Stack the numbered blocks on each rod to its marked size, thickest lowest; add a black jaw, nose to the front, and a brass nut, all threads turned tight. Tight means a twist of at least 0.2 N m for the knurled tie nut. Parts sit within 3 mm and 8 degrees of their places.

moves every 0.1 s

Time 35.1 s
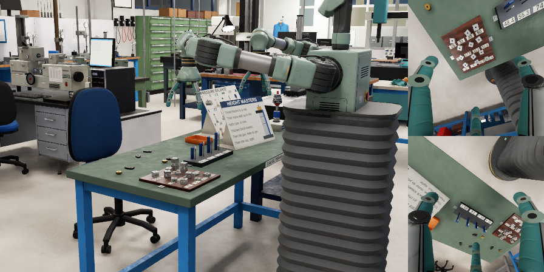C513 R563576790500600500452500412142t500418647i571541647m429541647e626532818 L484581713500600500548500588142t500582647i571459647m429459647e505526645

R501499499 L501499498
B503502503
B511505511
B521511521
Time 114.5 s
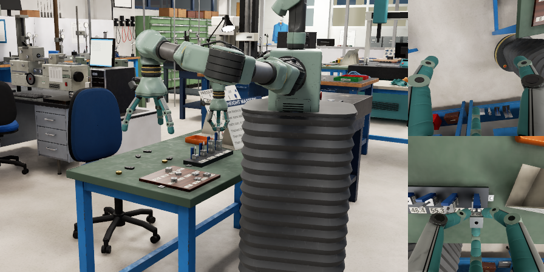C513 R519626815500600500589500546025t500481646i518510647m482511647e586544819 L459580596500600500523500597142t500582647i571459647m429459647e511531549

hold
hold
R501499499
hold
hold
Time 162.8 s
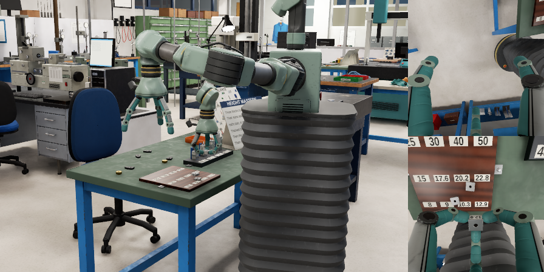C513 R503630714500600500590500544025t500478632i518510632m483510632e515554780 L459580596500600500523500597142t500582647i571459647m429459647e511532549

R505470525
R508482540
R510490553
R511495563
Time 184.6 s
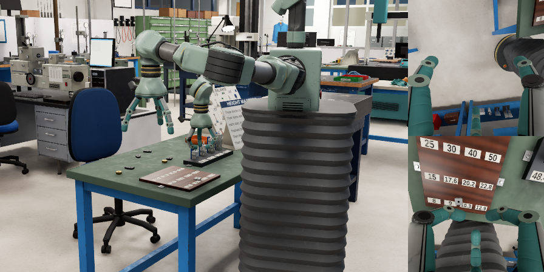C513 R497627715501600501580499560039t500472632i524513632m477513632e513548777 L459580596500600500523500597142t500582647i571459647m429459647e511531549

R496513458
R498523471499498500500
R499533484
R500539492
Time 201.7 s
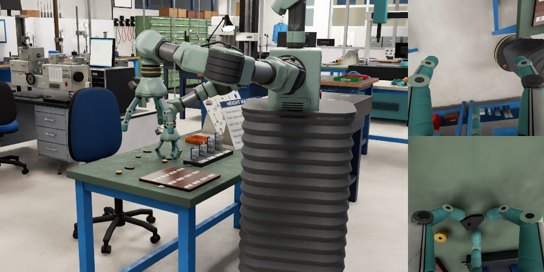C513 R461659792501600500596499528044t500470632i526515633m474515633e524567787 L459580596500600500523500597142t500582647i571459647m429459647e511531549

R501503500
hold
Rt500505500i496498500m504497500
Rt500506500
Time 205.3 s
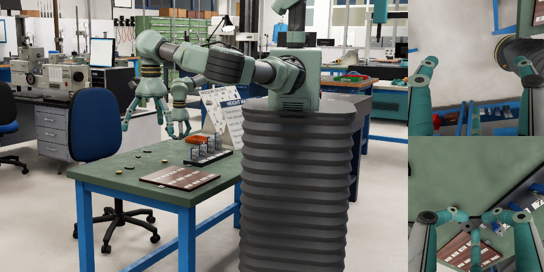C513 R472633784500600500594500466026t500477632i517509632m482510632e536550802 L459580596500600500523500597142t500582647i571459647m429459647e511531549

R530498480500549500500
R531499480500549500500
R531498480500549500500
R530498480499548500500
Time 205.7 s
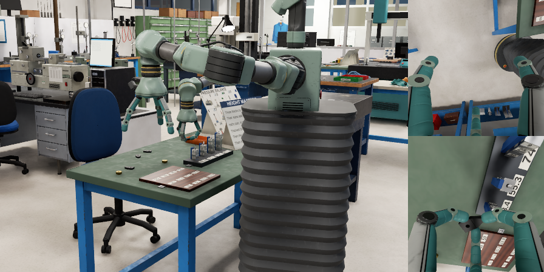C513 R481633777500600500564500423026t500477632i517509632m482510632e542552806 L459580596500600500523500597142t500582647i571459647m429459647e511531549

R529498481499547500500e513506507
R527499483500543500500e510506505
R524499485500538500500e508504504
R520501487500531500500
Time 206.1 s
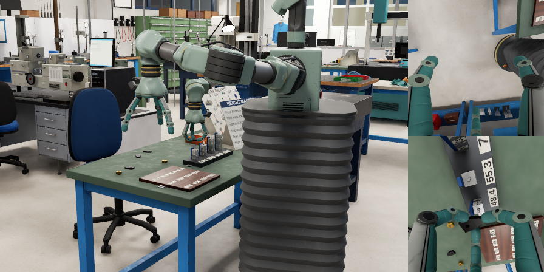C513 R490633771500600500516500401026t500477632i517509632m482510632e547553808 L459580596500600500523500597142t500582647i571459647m429459647e511531549

R516503489500525500500
R511506493499518500500i499498499
R508509496499511500500
R505508498
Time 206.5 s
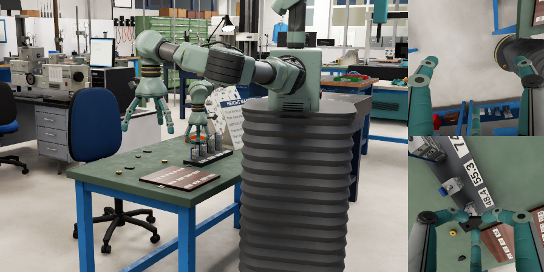C513 R494635769500600500496500400026t500477632i517509632m482510632e549555809 L459580596500600500523500597142t500582647i571459647m429459647e511531549

R503504499500502500500
hold
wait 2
R501501499501500501500
R502503499502499501500
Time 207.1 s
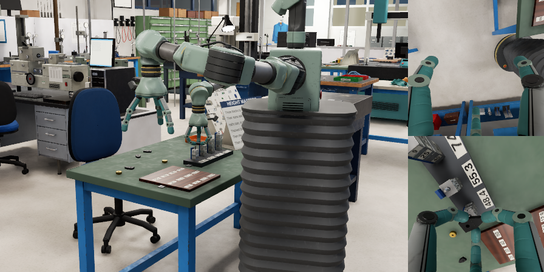C513 R494636769500600500495500400026t500477632i517509632m482510632e549556809 L459580596500600500523500597142t500582647i571459647m429459647e511531549

R502505498
R502506499502499501500
R502506499501499501500
R501506500
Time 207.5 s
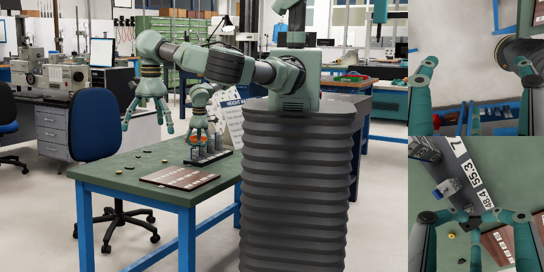C513 R494638768499600502496502400026t500477632i517509632m482510632e548557808 L459580596500600500523500597142t500582647i571459647m429459647e511531549

hold
hold
Ri499500500
hold
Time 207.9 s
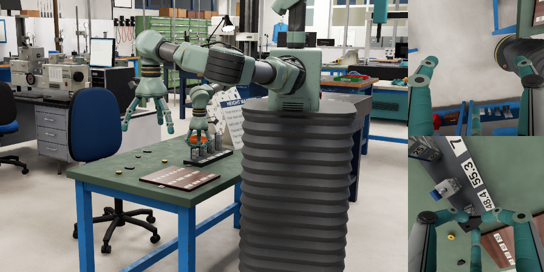C513 R494639768499600502497502400026t500477632i517509632m482510632e548558808 L459580596500600500523500597142t500582647i571459647m429459647e511531549

hold
R501501500
R502504500
R501507500
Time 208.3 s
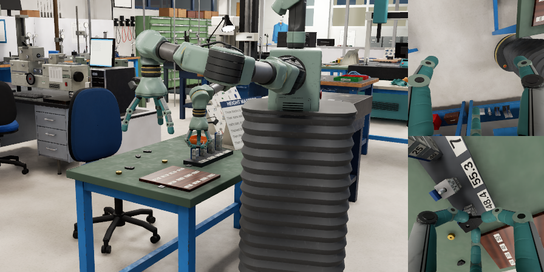C513 R494640768499600502497502400026t500477632i518509632m482510632e548558808 L459580596500600500523500597142t500582647i571459647m429459647e511531549

R501507500t500503498m503497498
R501505500t500501500i499500500m501499500
Rt500499500i501500500m499500500
Rt500498500i502501500m498501500
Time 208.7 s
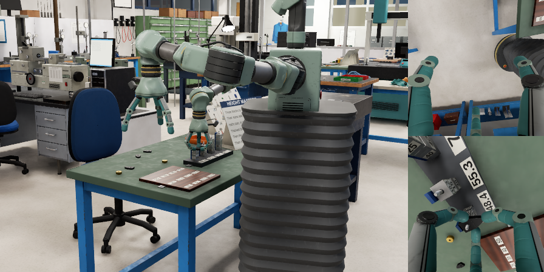C513 R494642768499600502497502400026t500477633i518509633m482510633e548560808 L459580596500600500523500597142t500582647i571459647m429459647e511531549

Rt500496500i503502500m497502500
Rt500495500i504503500m496502500
Rt500494500i507505500m494504500
Rt500496500
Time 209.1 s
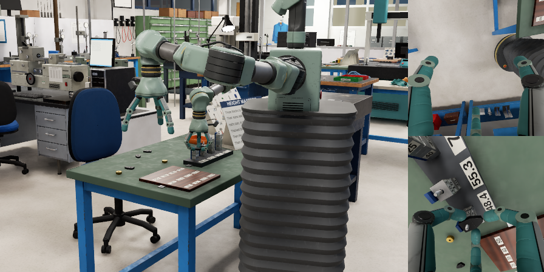C513 R494642768498600502497502400035t500473633i521511632m478512633e548560808 L459580596500600500523500597142t500582647i571459647m429459647e511531549

Rt500498500
hold
R501498500t500502500i499500500m501500500
R501491500t500500501i497499499m502499499
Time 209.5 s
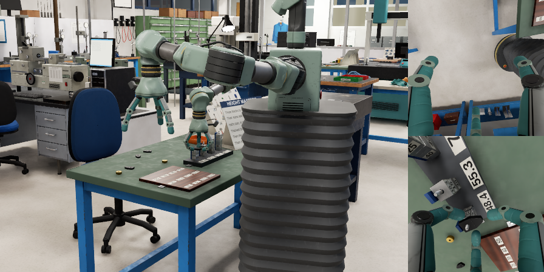C513 R494642768499600502497502400043t500471633i525514632m475515632e548560808 L459580596500600500523500597142t500582647i571459647m429459647e511531549

R501483500499500499500t500501500i495497498m505497498
R499475501498497499500t500501500i500500501m500499500
R497473501498493499500i501501501m499500501
R493477501499486499500
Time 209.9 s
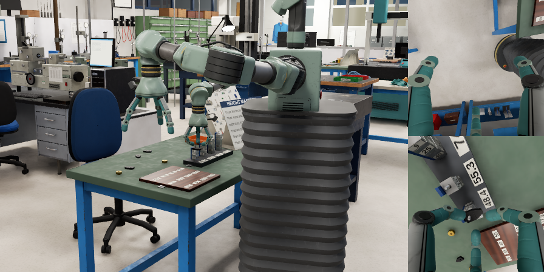C513 R493635768499600501501501400040t500471633i524514633m476513632e548557809 L459580596500600500523500597142t500582647i571459647m429459647e511531549

R489484501499478499500
R484491502499469499500
R479496503500462500500
R476499503500457500500
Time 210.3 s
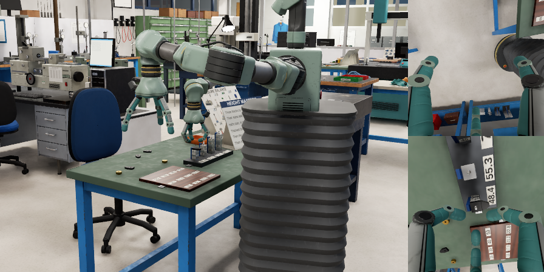C513 R488632769500600500534500406040t500471633i524514633m476514633e545553807 L459580596500600500523500597142t500582647i571459647m429459647e511531549

R474501503500454500500
R474501502500452500500
R473500503500451501500
R473500503500450501500
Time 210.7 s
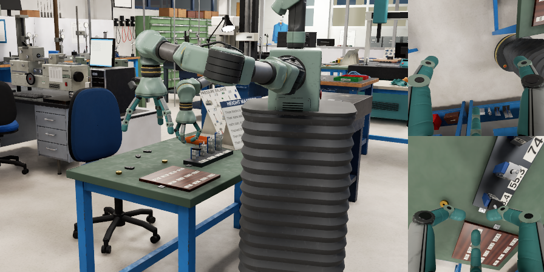C513 R479633770501600500577499436040t500471633i524514633m476514633e538551803 L459580596500600500523500597142t500582647i571459647m429459647e511531549

R473500503500450501500
R473501503500450500500
R473501503500450500500
R473501503500451501500
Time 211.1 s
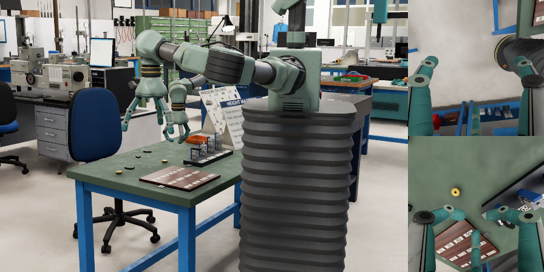C513 R470634771501600500599499486040t500471633i524514633m476514633e531550798 L459580596500600500523500597142t500582647i571459647m429459647e511531549

R474500503500451501500
R476500503500454501500
R477500502500457501500
R480502502500463501500
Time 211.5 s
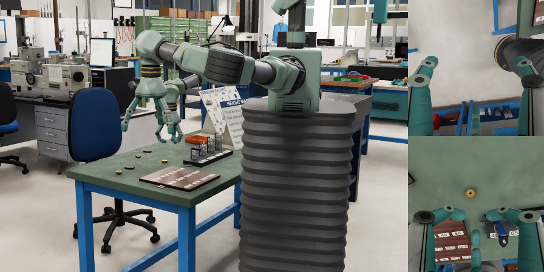C513 R462634771500600500594500535040t500471633i524514633m476514633e526550793 L459580596500600500523500597142t500582647i571459647m429459647e511531549

R484505502500468500500
R488514502500475500500
R492522501500482500500
R496529501500489500500
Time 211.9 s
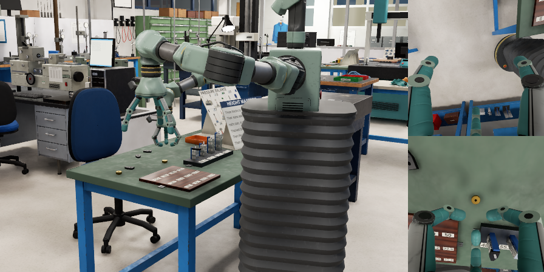C513 R458638772501600500582500558040t500471633i524514633m476514633e521552788 L459580596500600500523500597142t500582647i571459647m429459647e511531549

R498532501
R500528501
R501522500
R502513500
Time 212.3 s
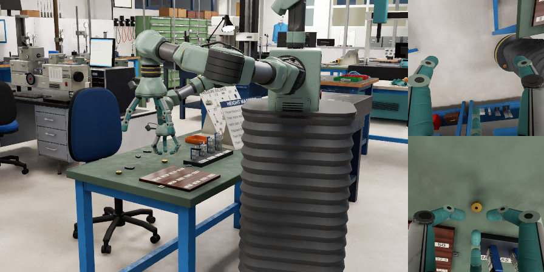C513 R457648772501600500579499562040t500471633i524514633m476514633e520559785 L459580596500600500523500597142t500582647i571459647m429459647e511531549

hold
hold
hold
hold
R499505502
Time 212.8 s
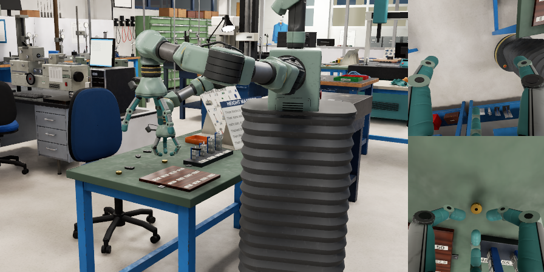C513 R457649772501600500579500562040t500471633i524514633m476514633e520560785 L459580596500600500523500597142t500582647i571459647m429459647e511531549

R496511503
R496517503
R497520502
R500520502
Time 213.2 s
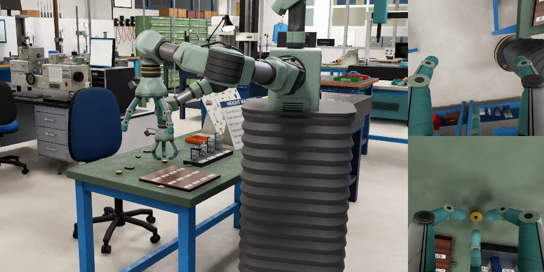C513 R455654773501600500579499562040t500471633i524514633m476514633e518564782 L459580596500600500523500597142t500582647i571459647m429459647e511531549

R501516501
R502510500
hold
R502501500
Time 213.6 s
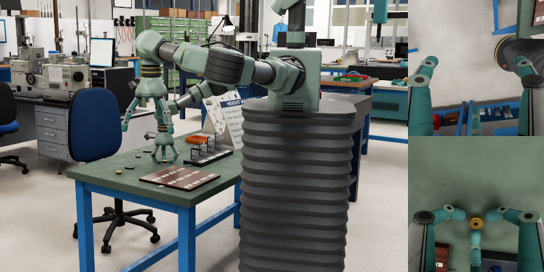C513 R455659773501600500579500562040t500471633i524514633m476514633e518567780 L459580596500600500523500597142t500582647i571459647m429459647e511531549

Rt500505500i496498500m504498500
Ri496497500
Rt500505500i496497500m505498500
Rt500503500i496497500m504498500
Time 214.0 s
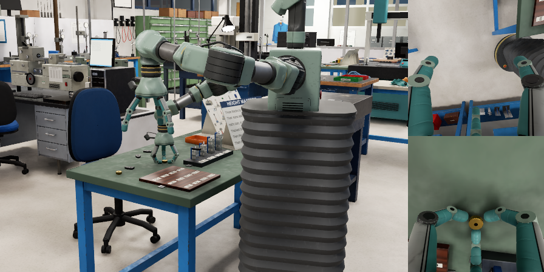C513 R455659773501600500579500562031t500477633i520512633m480512633e518567780 L459580596500600500523500597142t500582647i571459647m429459647e511531549

Rt500503500i496498500m504497500
Rt500503500i495498500m504497500
Rt500503500i495498500m504497500
Rt500504500i496497500m505498500
Rt500499499i499499499m501500499
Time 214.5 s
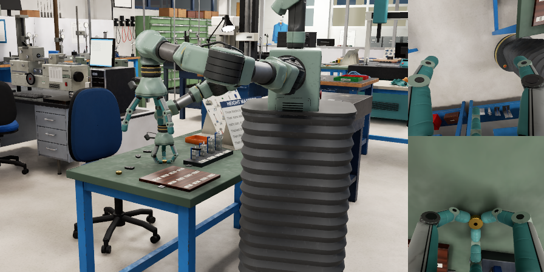C513 R455659773501600500579500562022t500480633i516509633m484509633e518567780 L459580596500600500523500597142t500582647i571459647m429459647e511531549

Rt500501498i497498497m504498497
Rt500502498i495497496m505497496
Ri495498497
hold
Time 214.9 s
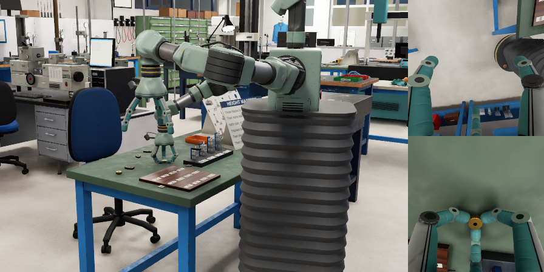C513 R455659773501600500579500562021t500480632i516509632m484508632e518567780 L459580596500600500523500597142t500582647i571459647m429459647e511531549

Rm504498498
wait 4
R502498501
hold
hold
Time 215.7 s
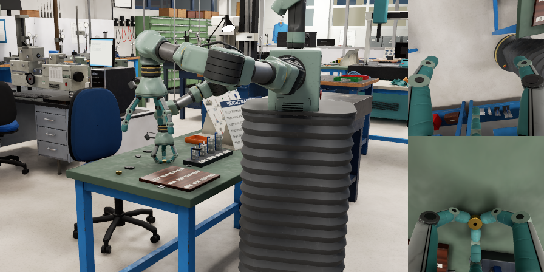C513 R455659773501600500579500562021t500480632i515509632m484508632e518567780 L459580596500600500523500597142t500582647i571459647m429459647e511531549

R501490501
R501481500
R501468500
R502458500
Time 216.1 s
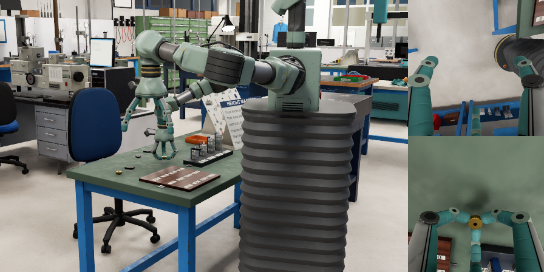C513 R455653773501600500579500562021t500480632i515509632m484508632e518564782 L459580596500600500523500597142t500582647i571459647m429459647e511531549

R502451500
R503450501500499500500
R504455500500496500500
R506463500500491500500
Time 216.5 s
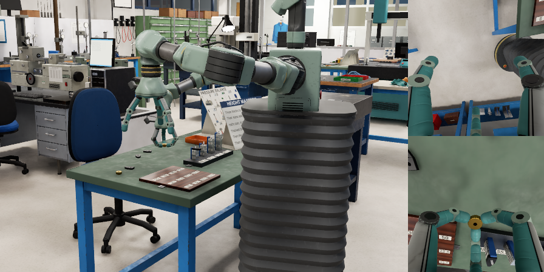C513 R456638773500600500577500563021t500480632i515509632m484508632e520554786 L459580596500600500523500597142t500582647i571459647m429459647e511531549

R510474500500484500500
R513483500500477500500
R518491500500468500500
R521495499500461500500
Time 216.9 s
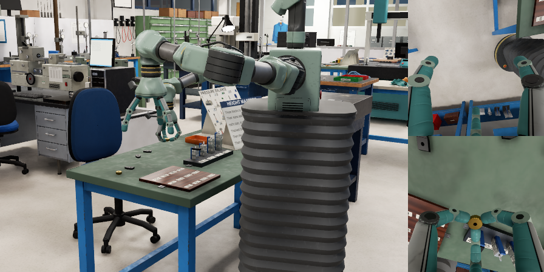C513 R459633773500600500562500578021t500480632i515509632m484508632e523548790 L459580596500600500523500597142t500582647i571459647m429459647e511531549

R524498499500456500500
R525498498499453500500
R526498499499452499500
R526498499500451499500
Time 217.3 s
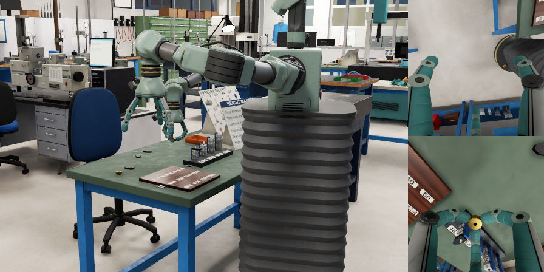C513 R467633772500600500510500599021t500480632i515509632m484508632e527546795 L459580596500600500523500597142t500582647i571459647m429459647e511531549

R526498498500450500500e510490510
R526499498500450500500
R526499498500450500500t500503498i497497498m503497498
R526499499500451500500
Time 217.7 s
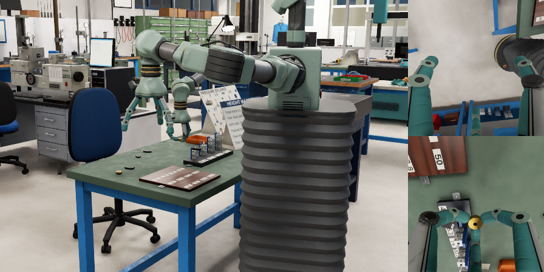C513 R475633772500600501456500590021t500480632i516509632m484508632e532542799 L459580596500600500524500597142t500582647i571459647m429459647e511531549

R526498499499451500500
R526498498499451499500
R526498498500451499500
R525499498500453500500
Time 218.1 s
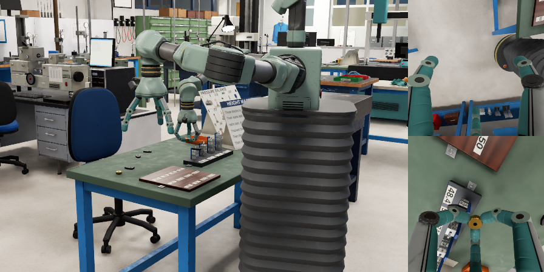C513 R483632771500600500416500554021t500480632i516508632m484508632e536540802 L459580596500600500523500597142t500582647i571459647m429459647e511531549

R523499499500456500500
R520499499500461500500
R517500499500468500500
R514502499500474500500
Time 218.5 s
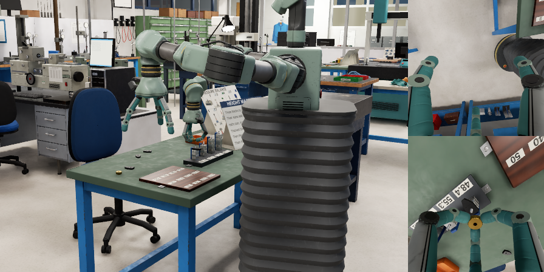C513 R489633771500600500401500515021t500480632i516508632m484508632e539538804 L459580596500600500523500597142t500582647i571459647m429459647e511531549

R510506499500482500500
R507509500500489500500
hold
hold
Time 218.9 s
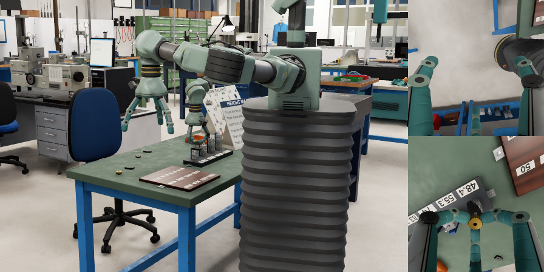C513 R491635771500600500400500502021t500480632i516508632m484508632e540539805 L459580596500600500523500597142t500582647i571459647m429459647e511531549

R502500500500499500500
hold
hold
hold
R501502500 Le498504502
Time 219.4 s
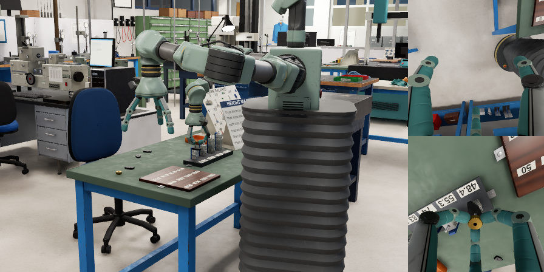C513 R491635771500600500400500501021t500480632i516508632m484508632e540539805 L459580596500600500523500597142t500582647i571459647m429459647e511531549

R500505500
R500507500
R500505500
R501505500
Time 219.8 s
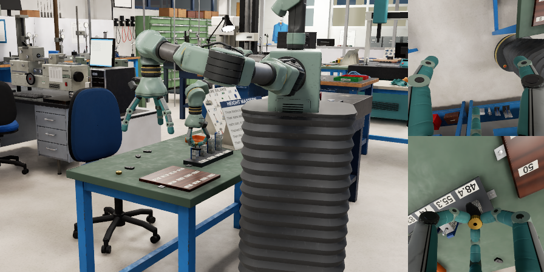C513 R490638770500600500400500501021t500480632i516508632m484508632e540541805 L459580596500600500523500597142t500582647i571459647m429459647e511532549

R502505500i496498498m504499498
hold
hold
R501500500
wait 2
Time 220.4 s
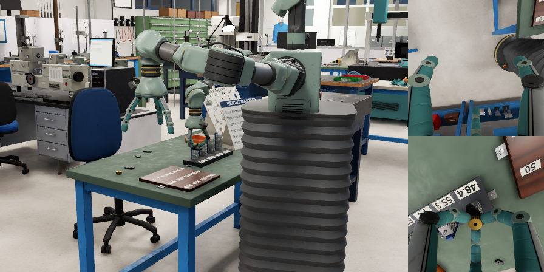C513 R490639771500600500400500502021t500480632i516509632m484509632e540542804 L459580596500600500523500597142t500582647i571459647m429459647e511532549

R502498500500524500500i495497498m505497497
R502498500500548500500t500506497i492495495m509495494
R502498501500567500500t500507496i490495494m510493493
R502498501500574500500m510493493
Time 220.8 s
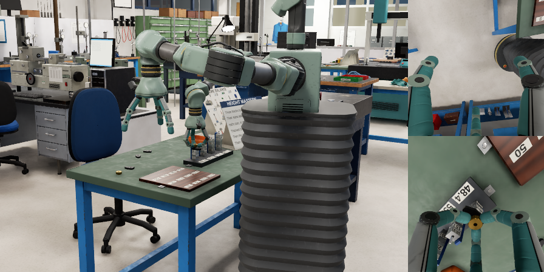C513 R490639771500600500408500539020t500481631i515508632m485509632e540544805 L459580596500600500523500597142t500582647i571459647m429459647e511532549

R502498500500577500500t500506497
R502498500500578501500
R502498500500578501500t500505497m509493494
R502498500500578500500i490497494m508493494
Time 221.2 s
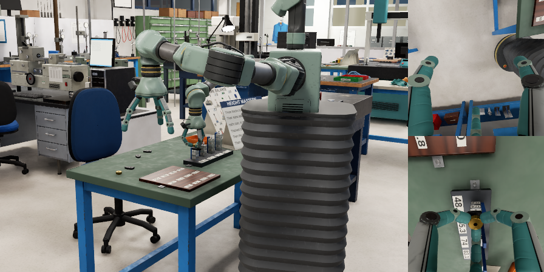C513 R491639771500600500469500595019t500481632i515508632m485509632e543548806 L459580596500600500523500597142t500582647i571459647m429459647e511532549

R502498499500578500500
R501498499500578500500i491497495m507494495
R501498499500578500500t500504498
R501498499500578500500e502511500
